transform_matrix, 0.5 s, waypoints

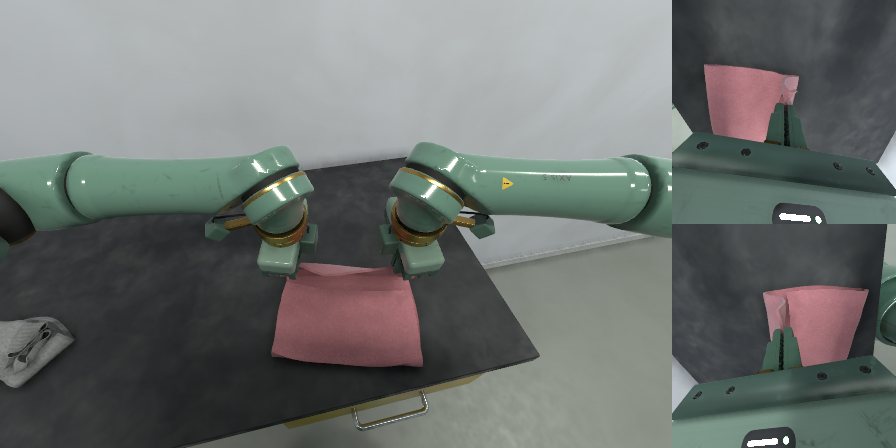R 413 -106 956, 15 -1 -99, -98 -16 -15, 3. L 417 74 952, 17 1 -99, 98 -11 16, 3. Base. Head 0 49. Camera 147 0 1364, 66 0 -75, 0 -100 0
right matrix: 0.158 -0.976 0.150 0.413 -0.987 -0.161 -0.010 -0.106 0.034 -0.146 -0.989 0.956; gripper: 0.003
left matrix: 0.106 0.980 0.166 0.417 0.994 -0.110 0.015 0.074 0.033 0.164 -0.986 0.952; gripper: 0.003
base: 0.000 0.000 0.000
head: 0.002 0.852

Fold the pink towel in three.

right matrix: 0.238 -0.933 0.270 0.323 -0.969 -0.249 -0.007 -0.109 0.074 -0.260 -0.963 0.913; gripper: 0.000
left matrix: 0.193 0.940 0.282 0.336 0.979 -0.204 0.011 0.077 0.068 0.274 -0.959 0.908; gripper: 0.000
head: 0.003 0.852
